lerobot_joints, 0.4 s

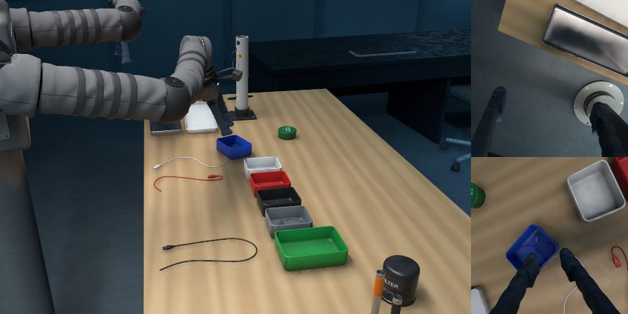R joints 73 -1 -76 69 84 -108 -51, 639 85 113, 35 -1 -94, -46 -87 -16, 32. L joints 86 3 76 87 47 131 44, 441 615 226, 0 0 -100, 0 -100 0, 124. Camera 140 -1207 656, 34 84 -42, 92 -38 -1
{"right_j1.pos": 73.0, "right_j2.pos": -0.8, "right_j3.pos": -75.5, "right_j4.pos": 69.1, "right_j5.pos": 84.4, "right_j6.pos": -108.1, "right_j7.pos": -50.9, "right_grip.pos": 26, "left_j1.pos": 86.2, "left_j2.pos": 3.2, "left_j3.pos": 76.3, "left_j4.pos": 86.7, "left_j5.pos": 47.3, "left_j6.pos": 130.6, "left_j7.pos": 43.7, "left_grip.pos": 100}

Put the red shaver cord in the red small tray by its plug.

{"right_j1.pos": 69.3, "right_j2.pos": 13.2, "right_j3.pos": -80.7, "right_j4.pos": 95.1, "right_j5.pos": 89.5, "right_j6.pos": -117.2, "right_j7.pos": -47.5, "right_grip.pos": 26, "left_j1.pos": 86.1, "left_j2.pos": 3.2, "left_j3.pos": 76.2, "left_j4.pos": 86.7, "left_j5.pos": 47.4, "left_j6.pos": 130.5, "left_j7.pos": 43.8, "left_grip.pos": 100}
